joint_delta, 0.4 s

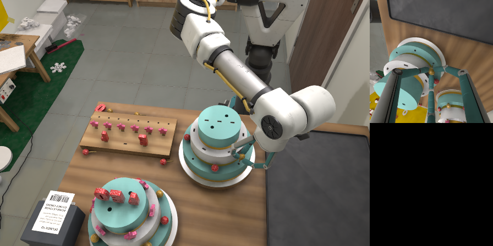R joints 111 3 -107 54 -78 104 -123, 615 -7 948, -11 -34 -94, 98 -18 -5, 13, tips 0 -13 198, 11 7 199, -11 6 198. Torso joints 272. Base. Camera 1039 -29 1638, -58 -20 -79, -27 96 -4

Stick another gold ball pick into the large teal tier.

R496507503510499489505488t500505499i489494496m510497497 B500500500
